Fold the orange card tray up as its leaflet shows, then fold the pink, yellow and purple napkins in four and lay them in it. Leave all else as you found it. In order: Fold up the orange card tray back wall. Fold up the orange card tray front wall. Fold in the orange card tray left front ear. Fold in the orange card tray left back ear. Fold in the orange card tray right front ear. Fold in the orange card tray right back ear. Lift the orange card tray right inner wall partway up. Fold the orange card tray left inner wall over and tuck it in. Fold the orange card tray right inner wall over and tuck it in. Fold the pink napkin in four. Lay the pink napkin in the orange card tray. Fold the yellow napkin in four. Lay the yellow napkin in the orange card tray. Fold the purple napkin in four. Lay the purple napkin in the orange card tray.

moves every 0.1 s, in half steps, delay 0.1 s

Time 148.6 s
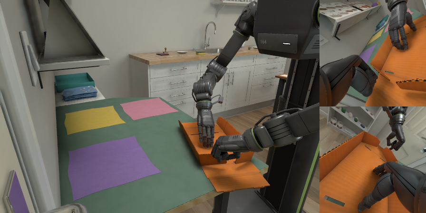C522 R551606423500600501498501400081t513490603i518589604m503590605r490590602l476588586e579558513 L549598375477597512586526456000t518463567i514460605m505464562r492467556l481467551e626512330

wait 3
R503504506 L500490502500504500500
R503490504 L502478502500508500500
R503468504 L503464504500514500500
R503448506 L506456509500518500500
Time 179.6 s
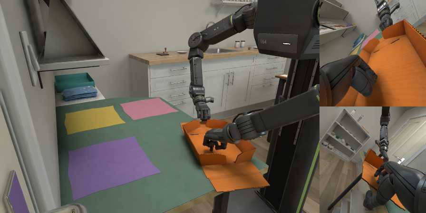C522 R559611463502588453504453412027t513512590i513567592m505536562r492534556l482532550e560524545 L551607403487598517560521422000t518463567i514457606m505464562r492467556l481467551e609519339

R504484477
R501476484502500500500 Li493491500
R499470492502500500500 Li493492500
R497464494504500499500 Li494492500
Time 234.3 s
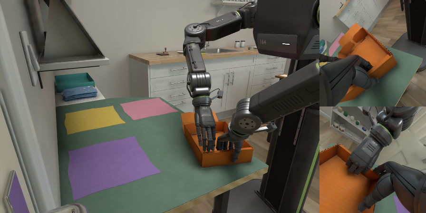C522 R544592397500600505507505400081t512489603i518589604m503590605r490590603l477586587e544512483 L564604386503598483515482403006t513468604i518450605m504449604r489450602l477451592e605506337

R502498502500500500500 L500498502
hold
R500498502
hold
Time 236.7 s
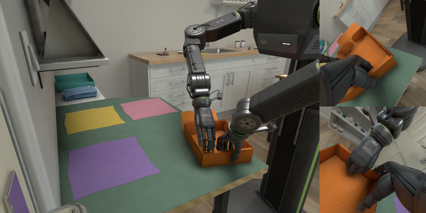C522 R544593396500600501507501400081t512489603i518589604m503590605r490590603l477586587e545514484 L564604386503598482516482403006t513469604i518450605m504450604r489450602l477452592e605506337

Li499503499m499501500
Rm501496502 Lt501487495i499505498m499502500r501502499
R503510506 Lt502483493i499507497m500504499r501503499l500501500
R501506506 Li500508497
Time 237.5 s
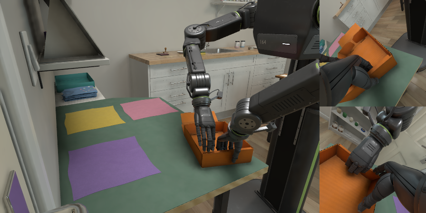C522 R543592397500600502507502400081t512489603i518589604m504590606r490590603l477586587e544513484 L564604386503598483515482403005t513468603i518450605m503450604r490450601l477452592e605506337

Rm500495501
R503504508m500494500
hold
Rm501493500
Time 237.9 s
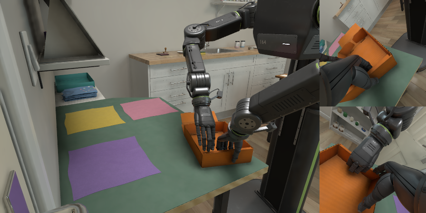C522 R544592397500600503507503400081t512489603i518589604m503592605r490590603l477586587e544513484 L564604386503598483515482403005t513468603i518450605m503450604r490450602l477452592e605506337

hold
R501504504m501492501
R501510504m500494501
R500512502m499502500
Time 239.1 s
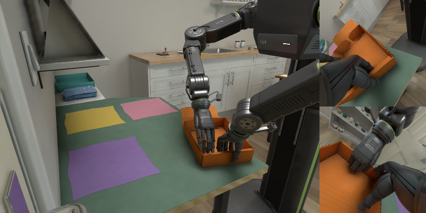C522 R544595397501600501507501400081t512489603i518592603m503589605r490590603l477586587e545515485 L564604386503598482516482403006t513469604i518451605m503450604r490451601l477452592e605506337

R503520504
Ri500493503
Ri500493503
R501520506i500492503
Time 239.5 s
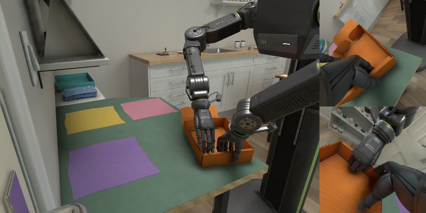C522 R544595397501600500507500400081t512489603i518593603m503589605r490590603l477586587e545516485 L564604386503598482516482403006t513469604i518451605m503450604r490451601l477452592e605506337

Ri500490503
R503520504i500489504
R503520504i499487504 Lt503481493
Ri499485505
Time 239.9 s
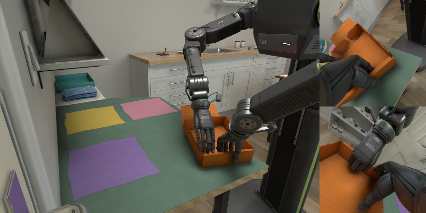C522 R543595397501600500507500400081t512490603i518595602m503589605r490590603l477586587e545516485 L564605386503598482516482403006t513469604i518451605m503450604r490451601l477452592e605506337

Ri499484505
Ri499483505
Ri499483505
Ri499482505 L500500500
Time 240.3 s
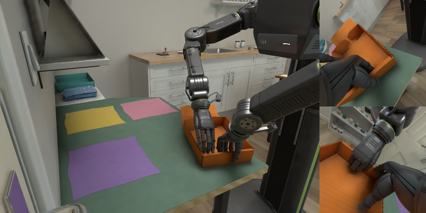C522 R544595397501600500507499400081t513490603i518594602m503589605r490590603l477586587e545516485 L564604386503598483516482403006t513469604i518451605m503450604r490451601l477452592e605506337

Ri499481505
hold
Ri499480505
Ri499479505 L500500500
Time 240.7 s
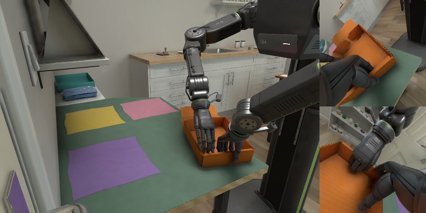C522 R544595397501600499507499400081t512489603i518593603m503589605r490590603l477586587e545516485 L564604386503598483515482403006t513468604i518450605m503450604r490451601l477452592e605506337

Ri499478505
hold
Ri499478505
Ri499478505 Lt502486495i500507498r500502499
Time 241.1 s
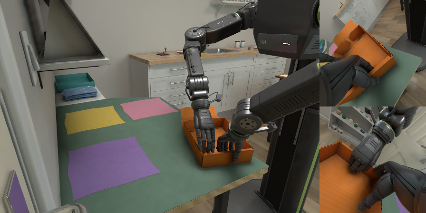C522 R544595397501600499507499400081t512489603i518591603m503589605r490590603l477586587e545516485 L564604386503598482515482403006t513468604i518450605m503450604r490451601l477452592e605506337

R501516506i499478505 Lt501495498i500503499m500502499r500501500
R501510506i499478505 Lt500501500i500499500m500499500r500499500
R501498508 Lt500502500m500499500r500499500l500499500
R500486510i500484503 Lt500502500i500498500m500498500r500498500l500498500
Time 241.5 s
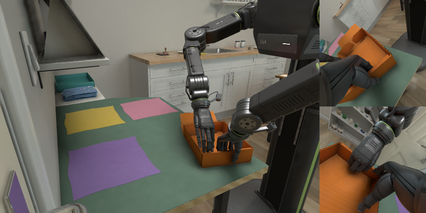C522 R544596398501600501507501400081t512489603i517577607m503589605r490590603l477586587e545516486 L564605386503598482515482403008t513469604i518449605m503449604r490450602l477452592e605506337

R500466514i501511498 Lt500502500i500498500m500497500r500497500
R500466524i501518496 Lt500506500i500495500m500495500r500495500l500494500
R499472533i501518496 Lt500512501i500490500m500489501r500491500l499487500
R496478537 Lt500515500i500488500m500487501r500490500l500487500
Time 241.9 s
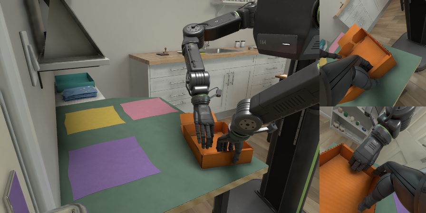C522 R543591400500600504507504400081t512489603i518582607m503589605r490590603l477586587e543512487 L564605385503598483516482403016t513473604i518445605m503445604r490446602l477448592e605506336

R496480535i500506498 Lm500491501r500490500l500490500
R496480535 Li500496500m500497500l501492499
R497482531
R500486526e493484519
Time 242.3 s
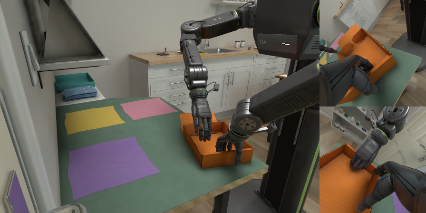C522 R542588406500600504507504400081t512489603i518587605m503589605r490590603l477586587e541509493 L563605385503598483516482403039t513486604i518435605m503434605r490435602l477434592e605506336

R501492516
hold
R501498504
hold
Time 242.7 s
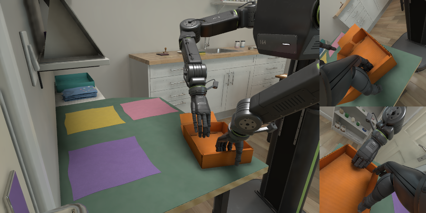C522 R542586408500600504507504400081t512489603i518587605m503589605r490590603l477586587e541507495 L564605385503598483516482403039t513486604i518435605m503435605r490434602l477432591e605506336

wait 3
L503498504
hold
L503498504
hold
hold
R505498515498500500500t500505501i500495500m500494500r500495499l500496502 L503490504t500505500i500495500m500495500r500495500l500496500
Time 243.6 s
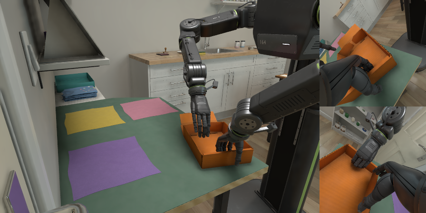C522 R542586409500600505507505400081t512489603i518587605m503589605r490590603l477586587e541507496 L564604385503598483516482403039t513486604i518435605m503435605r490434602l477432591e605506336

R505496530494500499500t500510501i500490500m500489500r500489499l500491504 L501480506t500511500i500490500m500489500r500490500l500492500
R507492552490498500500t500512501i500490500m500487500r500489500l500490505 L501468506t500515500i500485500m500485500r500486500l500489498
R507490566488498498500t500513500i500493499m500487500r500488500l500490503 L501460504
R509490576486498498500t500511500i500493499m500489500r500489500l500495501 L502456502r500494500l500495498
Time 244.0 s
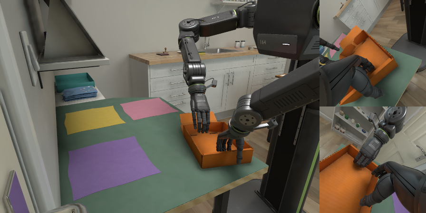C522 R542586414500600501508501400065t513500604i517576606m503578605r490580602l477576591e540507501 L564601386503598483515482403063t513498604i518423606m503423605r490423602l477422591e605504336

R511490577486498498500t500505500i500496500m500495500r500495500l500496500 L502454500l499496498
R511492577486498498500t500504500i500495500m500497500r500496500 L498456502502498500500
R511492577486498498500t500505500i500498500r500498500e512488583 L495458507504496501500
R511494577484498499500t501514499i500494500m500497500 L486464515509492503500
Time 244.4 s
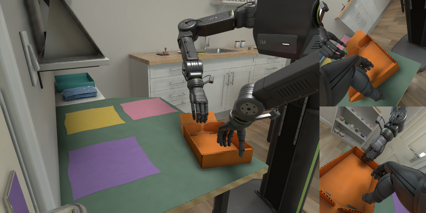C522 R544584426501600492509492401050t513508604i517571605m503570605r490571602l477571592e541507516 L563593386503599483516483403070t513502604i518419606m503419605r490419602l477421590e608500334

R511496577484498499500t500503500i500498500m500499500 L481472521512488502500
R511500577483498497500t500497500e528502582 L476478526515484504500
R511502577483498497500e539516589 L474484529515484504500
R513504577483498497500i500501500 L477492534511486504500
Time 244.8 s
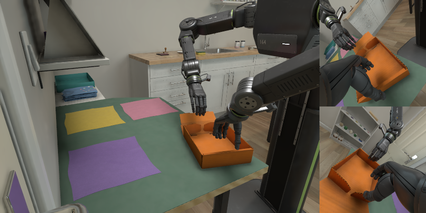C522 R545583440502598482510482402043t513512604i517568605m503569605r490570602l477571592e545505531 L560589390502599490523490403070t513502604i518419606m503419605r490419602l478421590e609499333

R513504577484496499500 L478498538509488503500
R513506579484496499500 L480504540507492503500
R511506579484496499500 L480508540504492501500
R511506577483498497500 L482514536504494501500
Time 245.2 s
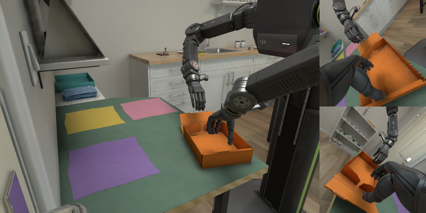C522 R547584452503596472511472405046t513510604i517569605m503569605r490570602l477571592e556512547 L556589396501600496530495405070t513502604i518419606m503419605r490419602l477421590e606500335

R511506575483498497500 L485520531504494501500
R510512573483498497500 L490528522
R509520567484498499500 L496536511
R505538554488498498500 L501542504
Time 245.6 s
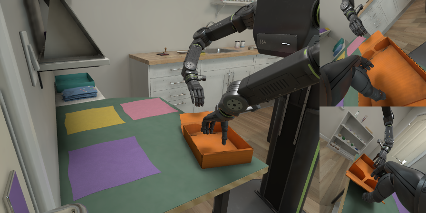C522 R549586465505593463511462408047t513510604i517569605m503569605r490570602l477571592e569517559 L553592401501600498533497406070t513502604i518419606m503419605r490419602l477421590e601503338

R502554536492498499500 L502544500
R500566514e506538485 L502544500
R504568497e498542474 L502542498
R504560489 L502536500
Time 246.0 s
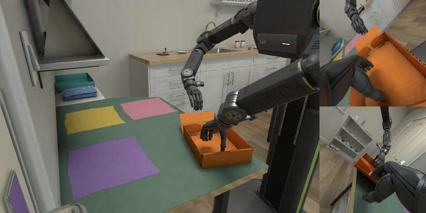C522 R549595471506591458512458410047t513510604i517569605m503569605r490570602l477571592e575522561 L553600401501600498533498406070t513502604i518419606m503419605r490419602l478421590e600508340

R504544487 L502528500
R505526491 L502516500
L502506500
hold
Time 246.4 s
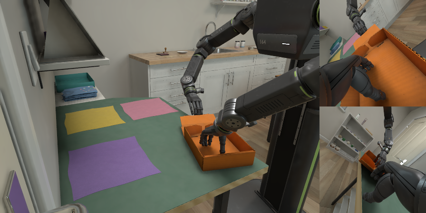C522 R550602469506591458512458410046t513510604i517569605m503569605r490570602l477571592e574528557 L553605401501600498533498406070t513502604i518419606m503419605r490419602l478421590e600512342

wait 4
L502498498
hold
hold
hold
L502500500
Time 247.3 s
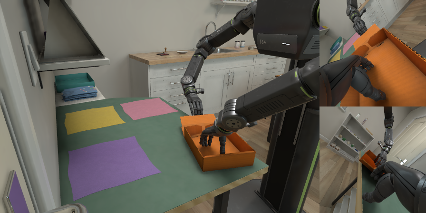C522 R550602469506591458512458410046t513510604i517569605m503569605r490570602l477571592e574528557 L553605401501600498533498406070t513502604i518419606m503419605r490419602l478421590e600512342

L502504500
L502510500
L502512500
L502514500
L504516499
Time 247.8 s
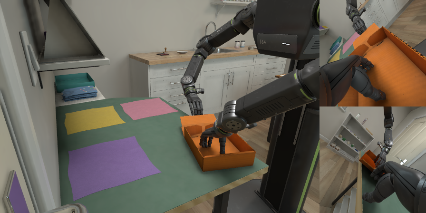C522 R550602469506591458512458410046t513510604i517569605m503569605r490570602l477571592e574528557 L553606401501600498533498406070t513502604i518419606m503420605r490419602l477421590e600513342

R502500498
hold
L504512497
hold
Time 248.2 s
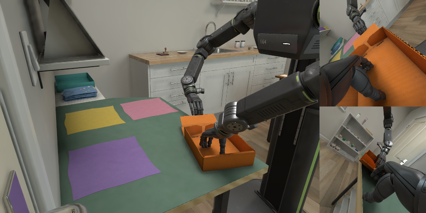C522 R550602469506591458512458410046t513510604i517569605m503568605r490570602l477571592e574528557 L553607401500600499533499406070t513502604i518419605m503420604r490419602l477421590e601515342

Lm500498502
Rm500502501
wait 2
R504500501
R507500503498500500500
R511500504 Lm501497502
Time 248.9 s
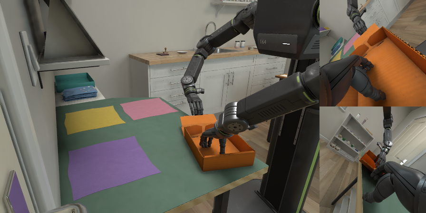C522 R550602469506591458512458410047t513509604i517569605m503569606r490570602l477571592e574528557 L553607401500600500533500406070t513502604i518419606m503420604r490419602l477421590e601515342

R513500506498502498500
R513500508498502498500 Li500500499
R513500508m500499499 Lm500497503
R512500508498500500500 L504512499495500497500i499500500
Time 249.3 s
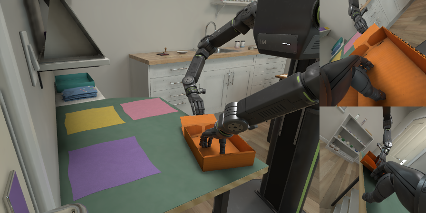C522 R552603470506590457511456411047t513509604i517569605m503570606r490570602l477571592e576529558 L553607401499600500533500406070t513502604i518419605m504420605r490419602l477421590e601515342

R511502506496500501500e519510507 Li500500501
R511506506494500499500 Lm500496502
R511508504492502499500 L502512500
R511510504492502499500
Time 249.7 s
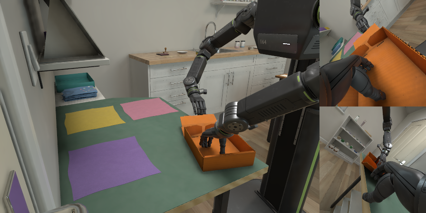C522 R554603471506589454511454412047t513509604i517569605m503569605r490570602l477571592e579530559 L553606401499600500534500406070t513502604i518419606m503420606r490419602l477421590e601515342

R509512503490500500500
R506512501489500498500 Lm500495501
R506514499489500498500
R504512499489500498500e519526491 Lm500494501
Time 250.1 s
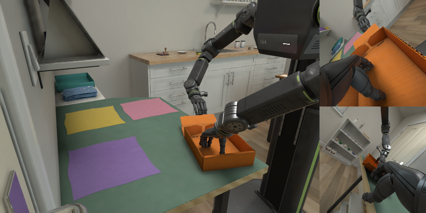C522 R555605471506586449510449415047t513509604i517569605m503569605r490570602l477571592e582533559 L553606401500600499534500406070t513502604i518420606m504420606r490419602l477421590e601514342

R505512495490500500500
R507510493490500500500
R506506489
R504500487
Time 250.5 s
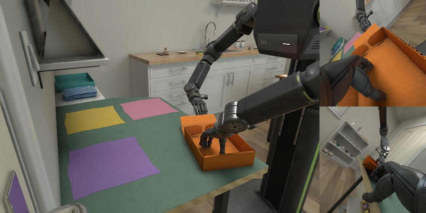C522 R556607470507583444510444418047t513509604i517569605m503569605r490570602l477571592e585537557 L553606401500600499534500406070t513502604i518420606m504420606r490419602l477421590e601514342

R504496487e507508495 Lm499494500
R504494487 Lm499493500
R504494487
R502494488
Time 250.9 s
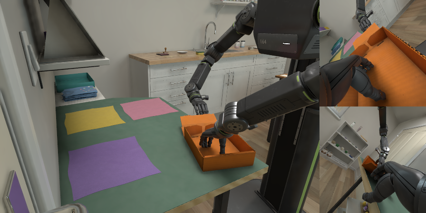C522 R557606468507582443510443418046t513509604i517569605m503568605r490570602l477571592e586538556 L553606401500600499533499406070t513502604i518419606m503420605r490419602l477421590e601514342

R502494488m500501501
R502494488
R502494488 Li500500499
R502494488e506508497
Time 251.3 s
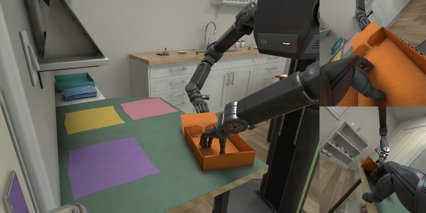C522 R557605466507582443510443418047t513509604i517569605m503569606r490570602l477571592e586539556 L553606401500600499533499406070t513502604i518419606m503420605r490419602l477421590e601514342

R502492488
R502490489m500500499 Lm500493501
R501488492
R499488492 Lm500493502
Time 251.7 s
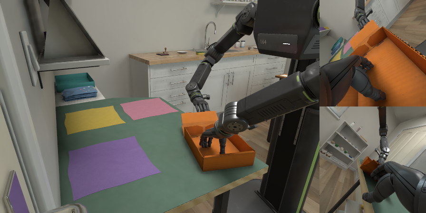C522 R557604464507582443510443418047t513509604i517569605m503569605r490570602l477571592e586540555 L553607401500600499533499406070t513502604i518420605m503419605r490419602l477421590e601514342

R499488492
R499488492
R499488492 Lm500492501
R499488492e504504499
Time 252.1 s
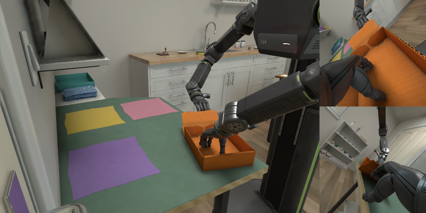C522 R557602463507582444510443418047t513509604i517569605m503569605r490570602l477571592e585539555 L553606401500600499533499406070t513502604i518420605m504420605r490419602l477420590e601514342

R500488490
R500490490 Lm499492501
R496490490
R494490491
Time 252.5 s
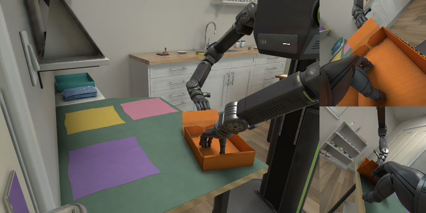C522 R557600461507582443510443418047t513509604i517569605m503569605r490570602l477571592e586539555 L553606401500600499534500406070t513502604i518420605m504419605r490419602l477420590e601514342

R494490491502500500500m500500501
R496490490
R496490490
R496490490502500502500 Lm499491501
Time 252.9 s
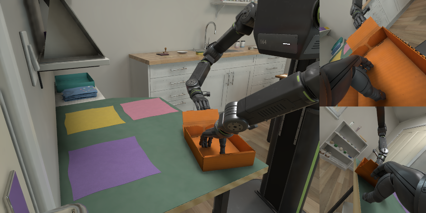C522 R556598459507583444510444418047t513509604i517569605m503569606r490570602l477571592e584539555 L553606401500600499533500406070t513502604i518420605m503419605r490419602l477420590e601514342

R496490490504500501500
R496490490
R496492489
R494492489502500500500m500500499 Lm499491500
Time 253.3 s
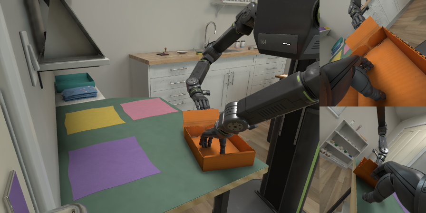C522 R555597458506584446510445417047t513509604i517569605m503569606r490570602l477571592e583538555 L553606401500600499533500406070t513502604i518420605m503419605r490419602l477420590e601514342

R496492489504500499500
R496492489
R496492489504500501500m500501500
R496492489504500501500
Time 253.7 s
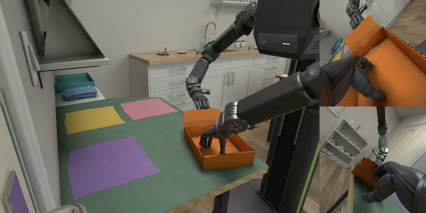C522 R554595455506585447510447416046t513509604i517569605m503568605r490570602l477571592e581538554 L553606401500600499533499406070t513502604i518420605m503419605r490419602l477420590e601514342

R496492489504500501500
R494492489m500501500
R496492489504500499500
R496492489504500499500
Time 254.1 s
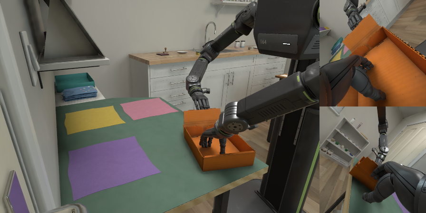C522 R553594453506586449510449415047t513509604i517569605m503569605r490570602l477571592e579537553 L553606401500600499533499406070t513502604i518420605m503419605r490419602l477420590e601514342

R498492488506500501500
R500492486 Lm500491501
R500492486504500501500
R500494486504500501500m500501501
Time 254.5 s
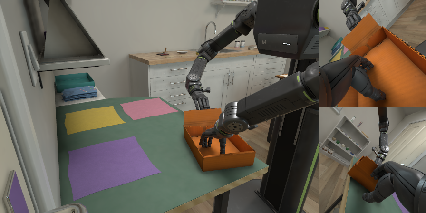C522 R553593451506587452511451413047t513509604i517569605m503569605r490570602l477571592e576535552 L553606401500600499533499406070t513502604i518420605m503419605r490419602l477420590e601514342

R498494488504500501500
R500494488504500501500
R501494492504500499500
hold
